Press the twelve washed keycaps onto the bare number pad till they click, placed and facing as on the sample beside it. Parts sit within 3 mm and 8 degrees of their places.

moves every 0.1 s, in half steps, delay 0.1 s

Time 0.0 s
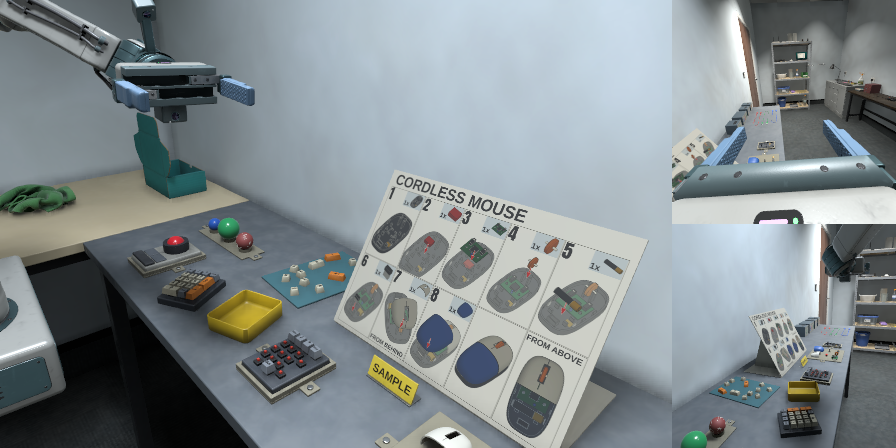C522 R462517385560507420420497440110e347485455

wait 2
R502500501
R505502504501496503500
R508504506505494504500e497482479
R511504510506492507500e498474468
R515506511505490509500e499472464
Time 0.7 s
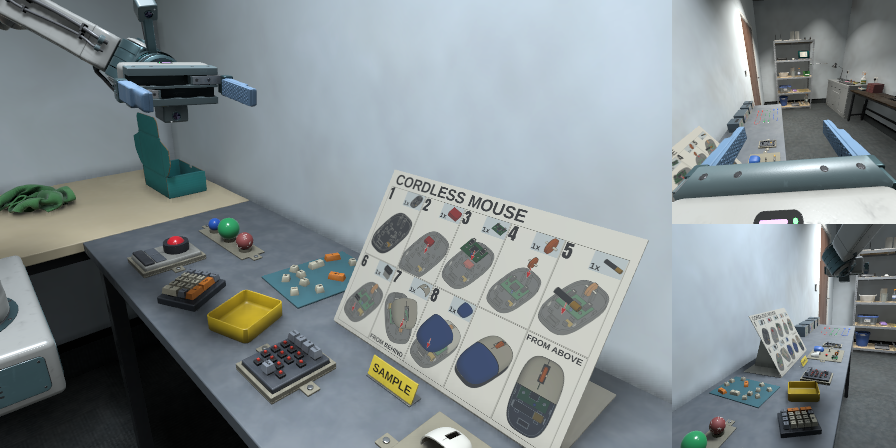C522 R463518386562509422422496438110e346482451

R517508515505488509500e500470458
R519510520506486510500e503466448
R523512522507484512500e506464441
R526516525508482515500e509462434
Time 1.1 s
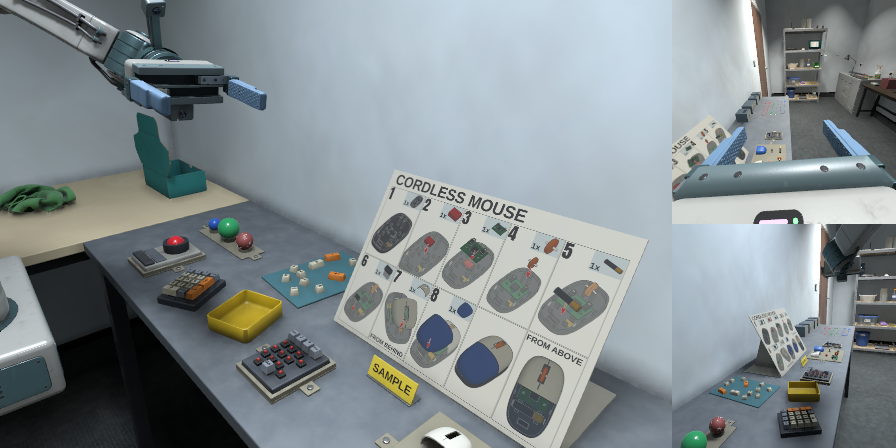C522 R467519390568517429428493430110e347475441

R528518529508480515500e515462427
R529520532507478517500e522462422
R532526535509476518500e528464418
R534532540509474518500e537466413
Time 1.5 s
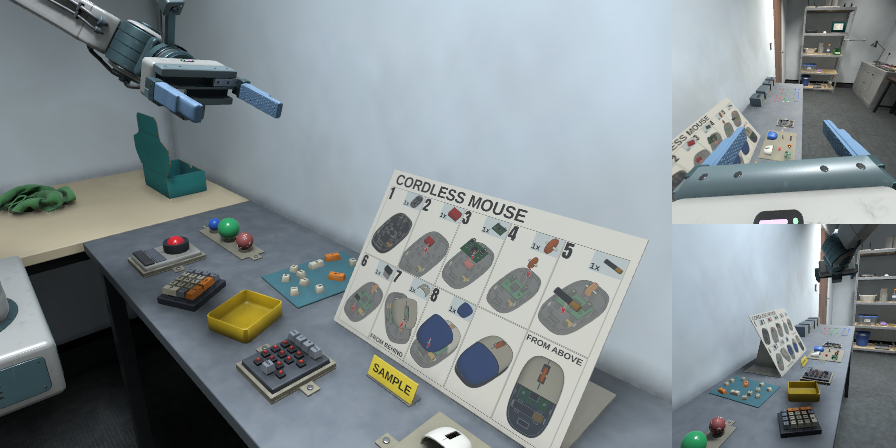C522 R472523395574527438438490422110e349469429

R534536545508474520500e545470411
R535540548508472521500e554476410
R533544551508470521500e562482412
R532550558508468521500e570490414
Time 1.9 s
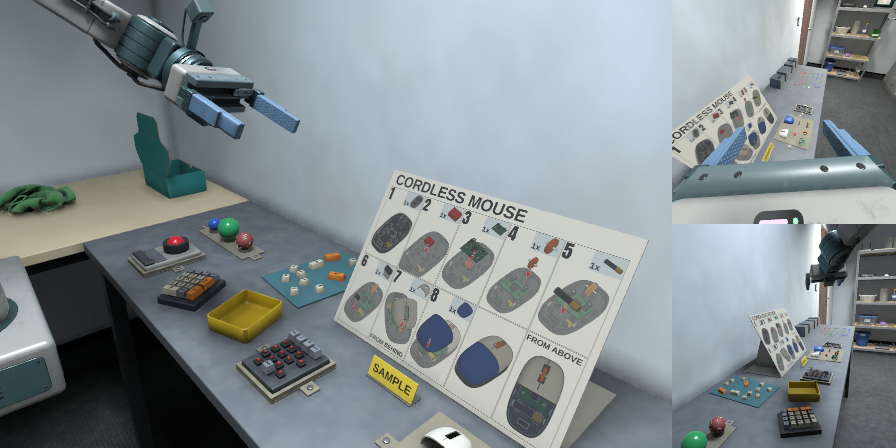C522 R479530404579542455456488411110e358463411

R530556563508468521500
R528562567506468520500
R525566569506468520500
R520570574505466522500
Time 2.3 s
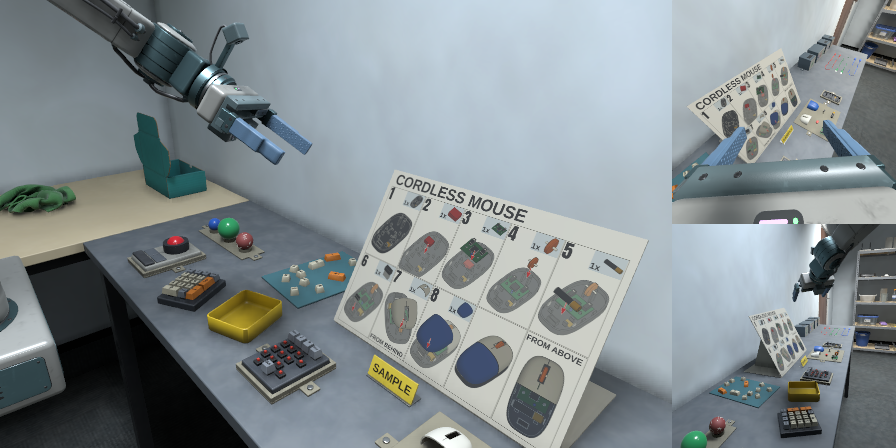C522 R486541417579556475479487403110e375462393

R514574578505466522500
R507578579504468520500
R502580579502468519500
R495582580502468519500e596548479
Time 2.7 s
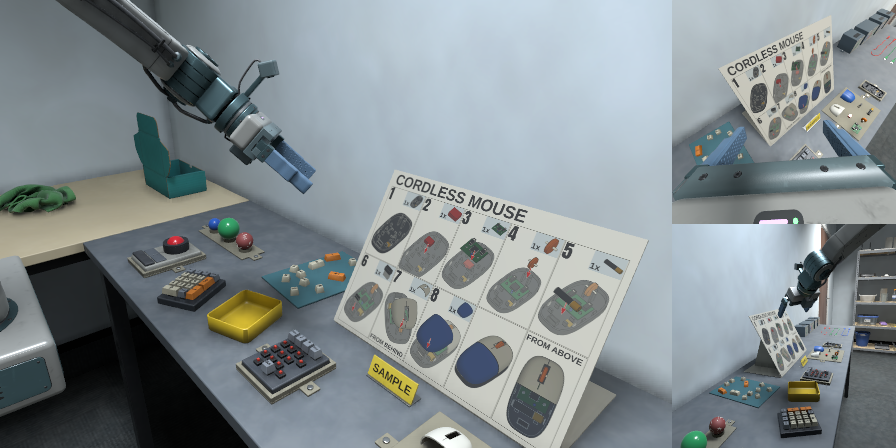C522 R489557432573568495504489401110e395468382

R492582578502470519500e594552485
R486580575503472517500e588556493
R479578572501472516500e580556498
R475576570502474514500e573558504
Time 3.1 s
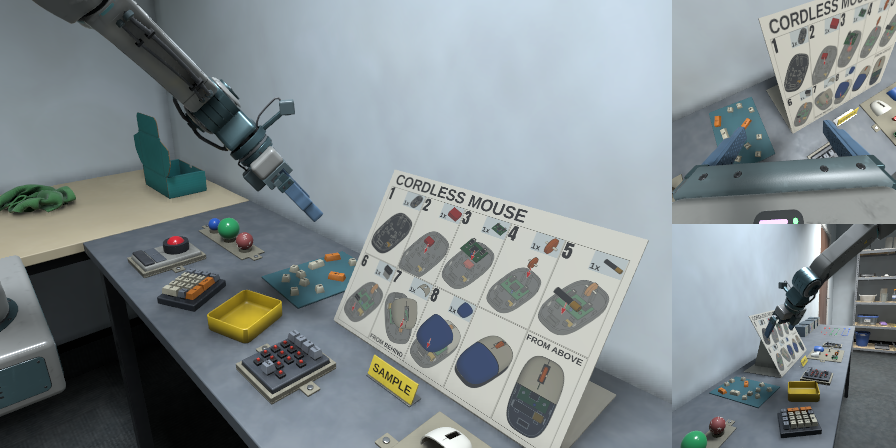C522 R488574449563577511526492404110e415479379

R474572565502476514500e566556509
R473568558500478513500e558554512
R471560552499480511500e551550513
R471554546500482509500e542546513
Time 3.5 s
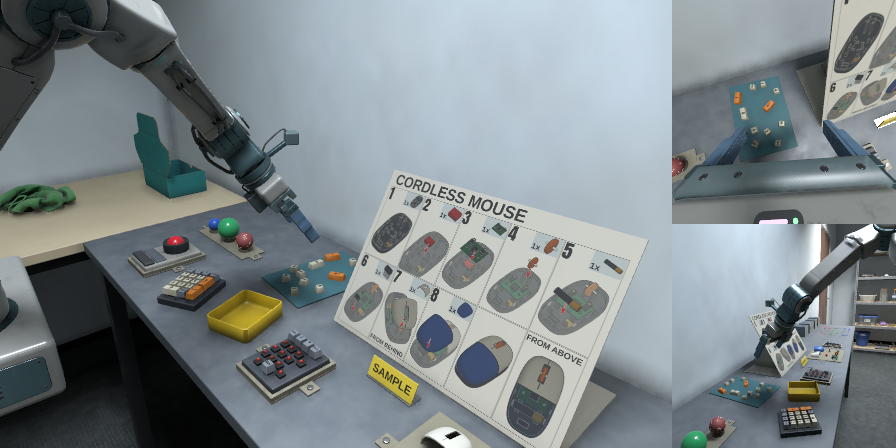C522 R482590462552583521544496410110e429491381

R473546538500484509500e536540513
R476540531501488507500e528534511
R479532525500490504500e522528510
R484522519500492504500
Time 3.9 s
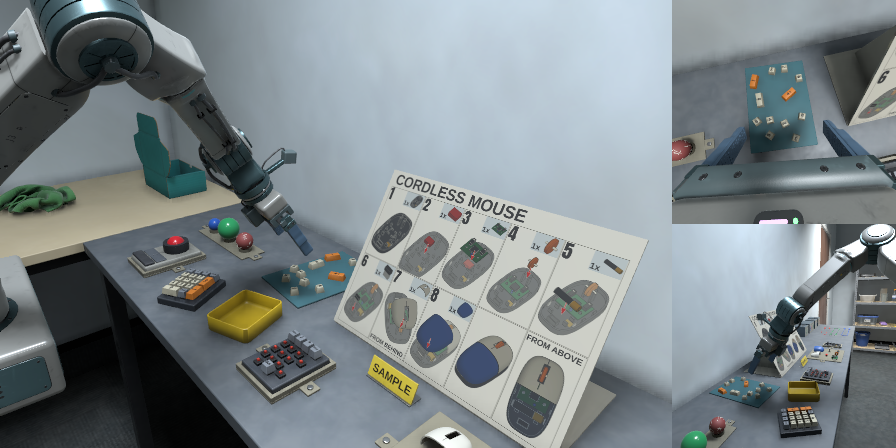C522 R476601472543586527554499416110e438501385

R490512511
hold
hold
R500500500
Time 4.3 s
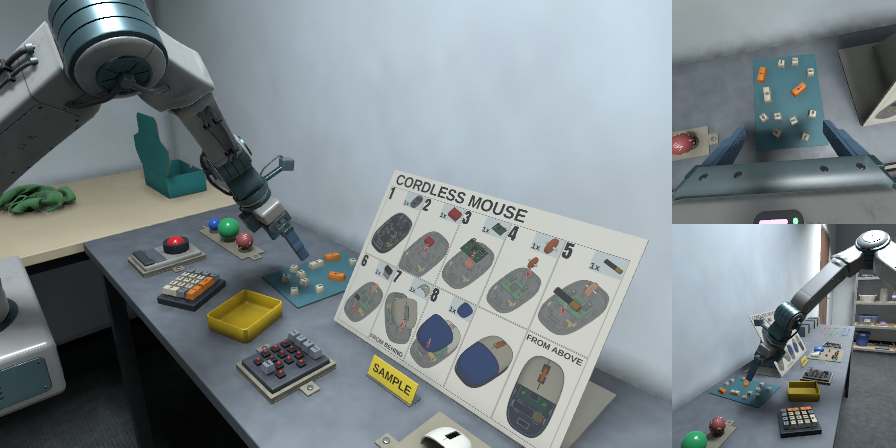C522 R475603474541587528557500418110e439502385

hold
R500500500500500500460
R502500501500506500460
R504502502500516500460
R505506504500526500460
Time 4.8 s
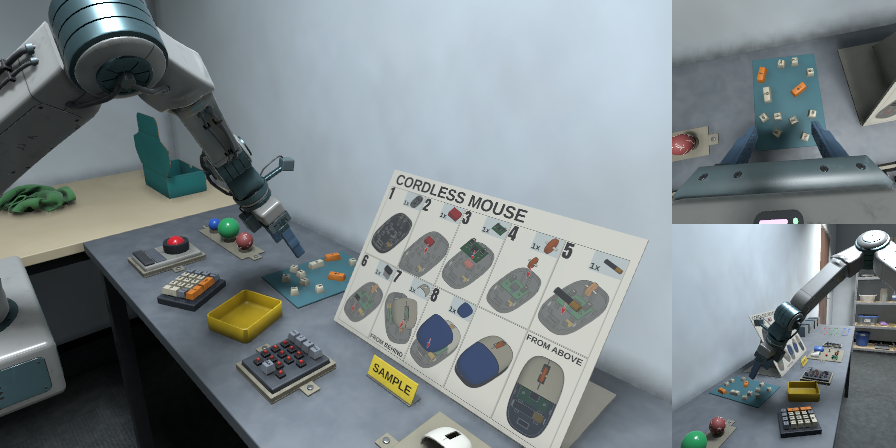C522 R475603474542587528555500417070e439502386

R506508505500536500470
R507508508499546502500
R509510509499552502500e511516552
R509512509497556501500e512522554
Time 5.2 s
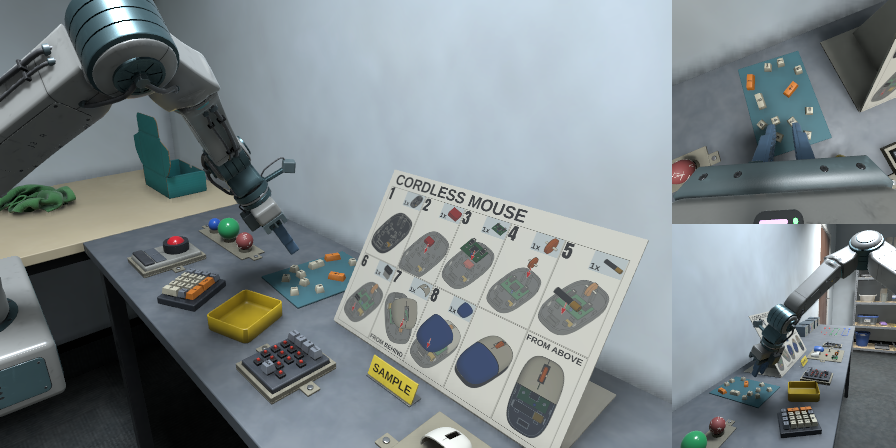C522 R476605475547587517533500406023e440503393

R510512507498556499500e510524558
R509512509500556500500
R507512508500556500500
R507514508499556502500
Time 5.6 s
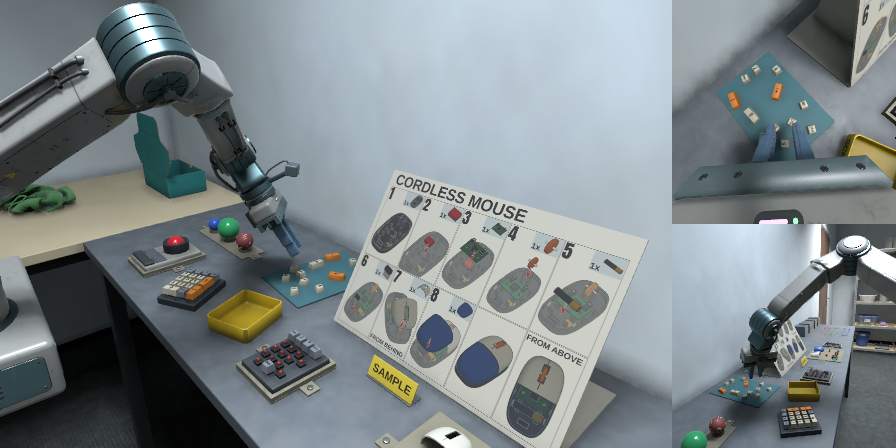C522 R478607477549587497493500400023e443508404

R507516508499556502500
R507518508500556500500
R506520510500556500500e508542548
R505520509500552500500e509544542
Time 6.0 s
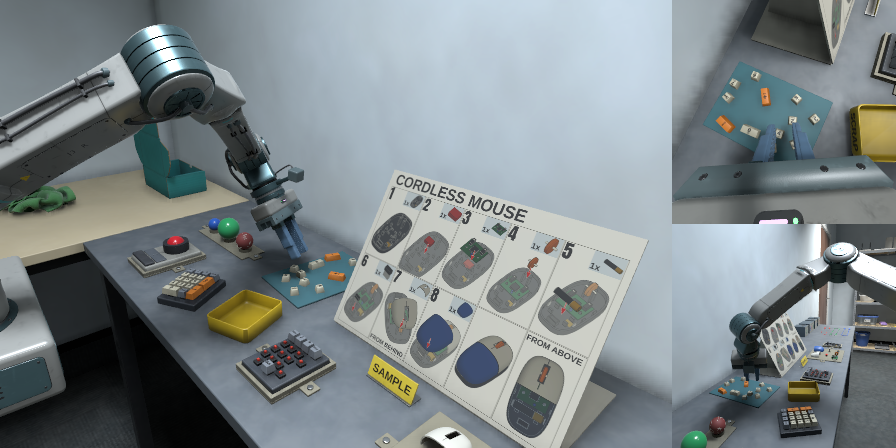C522 R480611478543588478454500411023e444514416

R504520506500544500500
R503520504500530500500
R503518504500520500500
R502514501500510500500
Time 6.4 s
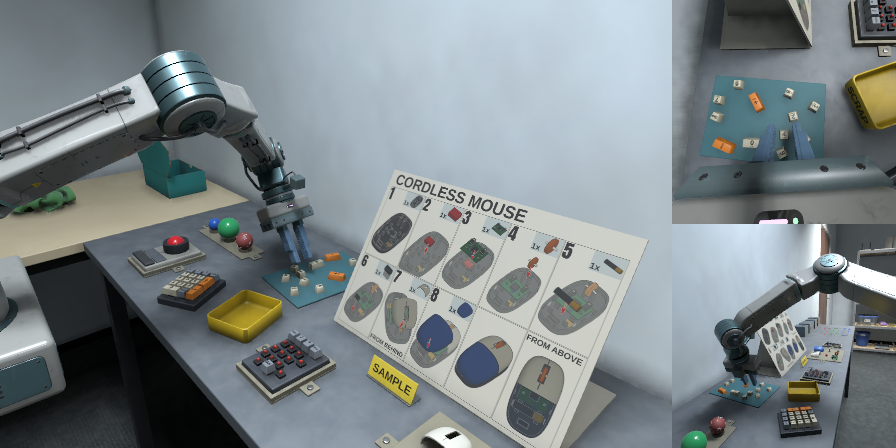C522 R480615480533588466428500430023e445522423

R500508500
R500502500
hold
hold
